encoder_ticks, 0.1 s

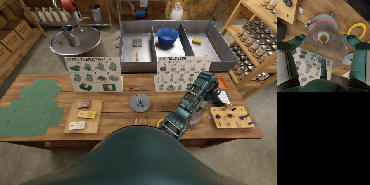R joints 39 36 80 -29 -88 -138, 452 -377 212, -1 0 -100, -3 100 0, 106, tips 0 -62 153, 53 31 153, -53 30 152. Torso joints 779. Base. Head 1 57. Camera 100 1 860, 54 1 -84, 3 -100 0
2497,2461,2956,1718,1051,479,106,0,-62,153,53,31,153,-53,30,152,779,0,0,2048,2065,2700

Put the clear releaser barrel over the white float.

2498,2438,2911,1714,1114,513,92,0,-39,152,22,13,149,-22,13,148,779,0,0,2048,2065,2700
